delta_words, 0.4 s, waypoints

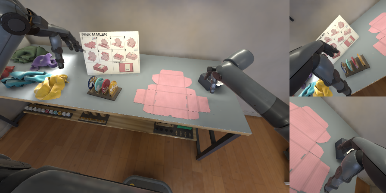R 366 456 472, 5 99 -10, 18 9 98, 96, tips 17 -13 122, 29 106 123, 6 107 125, -18 107 121. L -290 247 411, 0 100 0, -17 0 -98, 96, tips 17 13 122, 29 -106 123, 6 -107 125, -18 -107 121. Base. Head 10 50. Camera 608, 0 77 64, 100 0 0

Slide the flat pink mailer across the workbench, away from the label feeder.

R left 1 down 66 away 1 tipaway 0t500500500i500500500m500500500r500500500 L right 50 down 43 away 28 tipnear 1 tipleft 1 close 17t500487502i499514501m500514500r501514500 B500500500
